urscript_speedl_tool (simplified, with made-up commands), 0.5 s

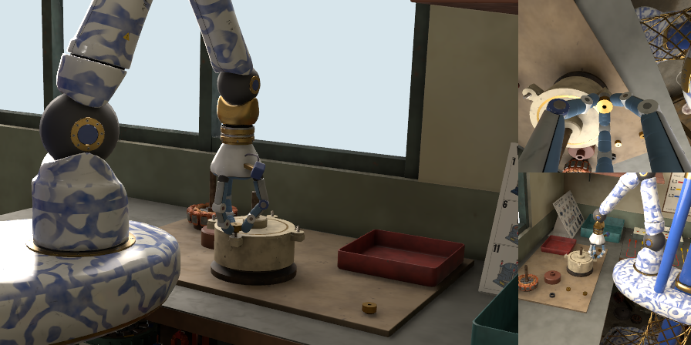R -32 349 1332, 0 100 0, -100 0 9, 18, tips 0 -18 146, 15 9 146, -14 8 146. Base. Camera 473, 1 19 98, 100 -3 0

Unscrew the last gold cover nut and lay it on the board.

speedl(in_tool([0.000, 0.000, -0.002, 0.00, 0.00, -0.65]), a=5)
rq_move(249)
set_thumb([0.000, -0.007, 0.004])
set_index([0.007, 0.002, 0.006])
set_middle([-0.008, 0.005, 0.007])
set_base([0.000, 0.000, 0.000])
